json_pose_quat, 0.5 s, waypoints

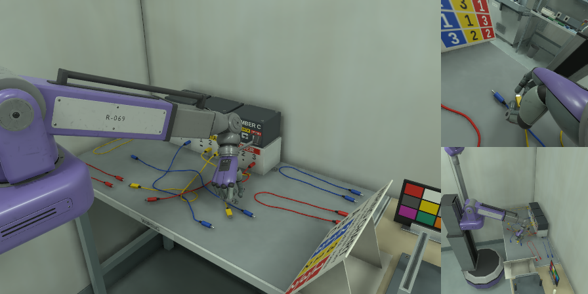R 542 -128 800, 14 -26 -96, -93 -38 -4, 6, tips 17 30 104, 18 65 105, 6 36 87, -9 32 78, -18 32 70. Base. Camera -95 -701 1423, 62 63 -46, 70 -71 -2
{"arm": {"position": [0.542, -0.128, 0.800], "rotation": [0.067, 0.819, -0.555, 0.133], "gripper": 0.006, "thumb": [0.017, 0.030, 0.104], "index": [0.018, 0.065, 0.105], "middle": [0.006, 0.036, 0.087], "ring": [-0.009, 0.032, 0.078], "little": [-0.018, 0.032, 0.070]}, "base": [0.000, 0.000, 0.000]}

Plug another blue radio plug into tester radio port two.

{"arm": {"position": [0.551, -0.151, 0.766], "rotation": [0.068, 0.818, -0.556, 0.133], "middle": [0.006, 0.036, 0.086], "ring": [-0.009, 0.031, 0.077]}}
